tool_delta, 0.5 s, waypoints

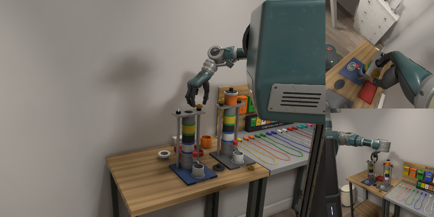R 154 289 1039, 1 100 0, -87 1 -49, 46, tips 15 16 124, 24 78 126, 6 77 125, -10 40 66, -21 40 59. Base. Camera 595, 0 29 96, 100 1 0

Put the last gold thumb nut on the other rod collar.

R528489483500500477501t500499500i500500500m500500500r500500499l500500500
